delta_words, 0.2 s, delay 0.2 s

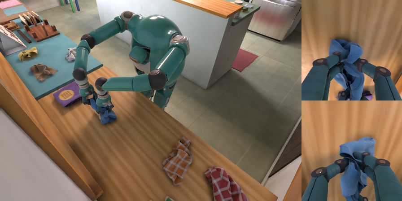R -386 878 772, 5 100 -2, 65 -2 76, 3, tips 0 -10 143, 12 9 144, -12 11 145. L -286 870 687, -13 99 -1, -71 -10 -70, 1, tips 0 8 142, 12 -11 145, -12 -10 145. Base. Camera 1761, 0 74 67, 100 0 0

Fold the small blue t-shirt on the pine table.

R right 11 up 46 away 11 tipnear 2 tipleft 1 close 3t500522488i500483492m500481491 L right 10 up 43 away 7 tipright 2 close 1t500479488i500518492m500518491 B500500500
